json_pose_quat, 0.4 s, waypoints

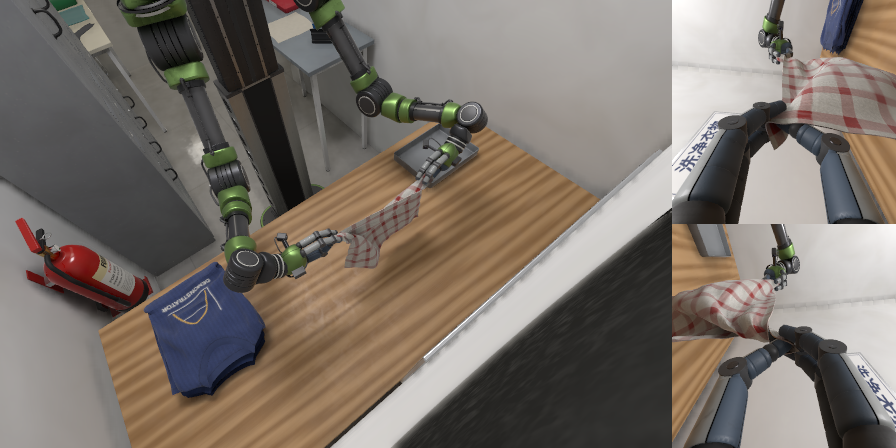R 665 -158 354, 12 99 1, -1 -1 100, 0, tips 0 0 142, 12 3 147, -12 3 148. L 656 164 332, 18 -98 1, 0 -1 -100, 0, tips 0 -1 142, 12 -6 148, -12 -4 147. Base. Camera 1013 -329 1049, -46 25 -85, 58 81 -8
{"right": {"position": [0.665, -0.158, 0.354], "rotation": [0.044, 0.038, 0.701, 0.711], "gripper": 0.000, "thumb": [0.000, 0.000, 0.142], "index": [0.012, 0.003, 0.147], "middle": [-0.012, 0.003, 0.148]}, "left": {"position": [0.656, 0.164, 0.332], "rotation": [0.067, -0.064, 0.701, -0.707], "gripper": 0.000, "thumb": [0.000, -0.001, 0.142], "index": [0.012, -0.006, 0.148], "middle": [-0.012, -0.004, 0.147]}, "base": [0.000, 0.000, 0.000]}

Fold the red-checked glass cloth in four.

{"right": {"position": [0.662, -0.164, 0.332], "rotation": [0.004, 0.003, 0.706, 0.708], "thumb": [0.000, 0.024, 0.127], "index": [0.012, -0.022, 0.132], "middle": [-0.012, -0.022, 0.133]}, "left": {"position": [0.660, 0.171, 0.330], "rotation": [0.010, -0.008, 0.706, -0.709], "thumb": [0.000, -0.023, 0.126], "index": [0.012, 0.020, 0.132], "middle": [-0.012, 0.019, 0.133]}}
